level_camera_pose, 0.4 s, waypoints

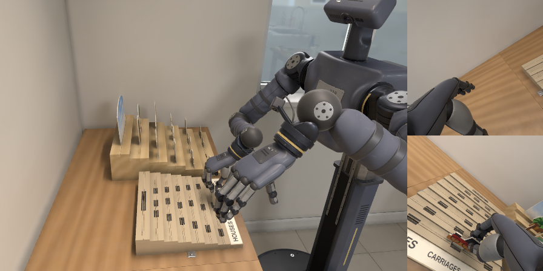R 71 646 890, -7 100 -2, -99 -7 -15, 0, tips 15 40 124, 24 53 125, 6 53 125, -10 42 56, -22 41 51. L 106 386 485, 0 100 0, 95 0 31, 96, tips 15 12 123, 21 -106 124, 4 -106 125, -13 -107 122, -28 -104 102. Base. Camera 1549, 2 45 89, 100 -6 0
R518661472493600498401493485000t500500500i500500500m500500500r500500500l500500500 L527597371500600500595500531096t500500500i500500500m500500500r500500500l500500500 B500500500

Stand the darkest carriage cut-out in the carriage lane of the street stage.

R518664473493600499401493485000t502516494i498492496m499492496l501499501 L526597371
